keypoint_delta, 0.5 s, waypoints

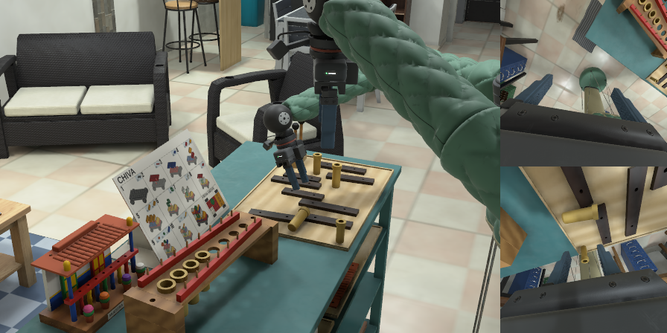R 152 839 1761, 34 92 -20, 52 -1 85, 49. L 124 367 980, 0 100 0, 7 0 100, 110. Base. Camera 1003, 0 41 91, 100 0 0

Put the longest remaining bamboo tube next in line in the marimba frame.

R535536564446485467499485408 L500500500 B500500500
